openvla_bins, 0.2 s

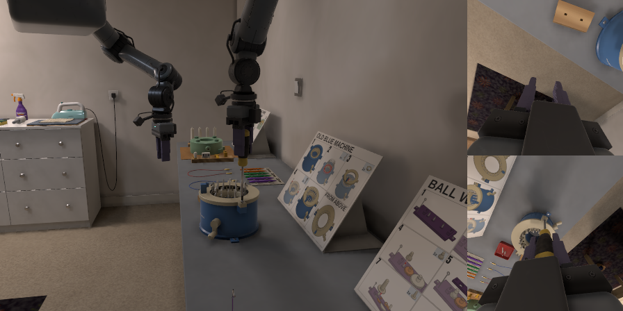R 26 -15 944, -1 97 23, -54 19 -82, 30. L -246 3 1217, -1 97 23, 50 20 -84, 36. Base. Camera 473, 1 -97 -23

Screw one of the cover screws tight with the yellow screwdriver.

129 131 129 128 112 124 0 128 128 128 128 128 128 98 128 128 128
